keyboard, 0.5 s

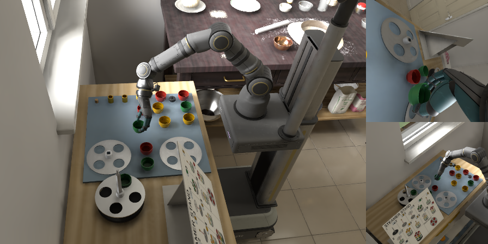R -99 989 925, -38 91 -17, 41 0 -91, 45, tips 13 9 104, 18 67 105, 3 67 105. Base. Camera 1095, 5 72 69, 100 -8 0

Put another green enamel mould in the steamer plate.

> d4 r4 s116 x15
